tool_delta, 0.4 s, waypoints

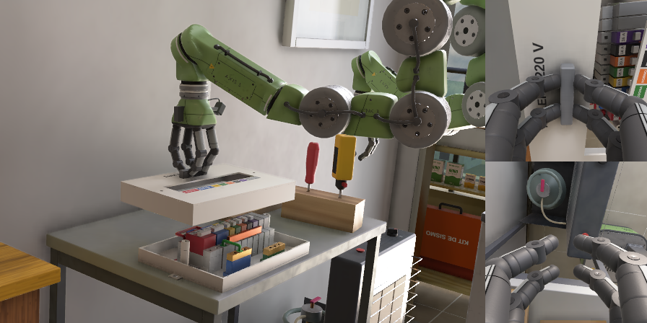R 362 347 1862, 0 100 0, 90 0 -44, 14, tips 19 -15 146, 18 15 147, -18 15 147, -18 -16 147. L -80 309 1347, 6 100 -3, 73 -6 -68, 7, tips 18 12 145, 18 -11 146, -18 -11 146, -18 13 146. Base. Camera 1313, 2 21 98, 100 -8 0

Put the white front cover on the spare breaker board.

R500500500500500500499t500500500i500499500m500500500r500500500 L496555529502500490493t500472484i500539473m500539472r500460473 B500500500
